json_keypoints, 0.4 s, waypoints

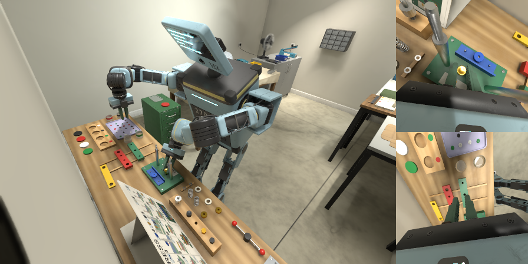R 416 -342 221, -1 -1 -100, -99 10 1, 15. L 409 -2 58, 63 16 -76, 25 -97 0, 20. Base. Camera 804 539 761, -62 -54 -58, -68 73 5
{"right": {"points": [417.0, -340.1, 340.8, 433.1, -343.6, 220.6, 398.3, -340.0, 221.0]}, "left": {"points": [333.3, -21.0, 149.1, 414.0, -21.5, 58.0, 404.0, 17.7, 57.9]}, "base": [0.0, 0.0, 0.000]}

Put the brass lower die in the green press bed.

{"right": {"points": [417.1, -340.9, 340.7, 433.1, -344.4, 220.5, 398.3, -340.8, 220.8]}, "left": {"points": [333.3, -21.0, 137.1, 412.8, -16.7, 46.0, 405.2, 12.9, 46.0]}, "base": [0.0, -0.1, 0.000]}
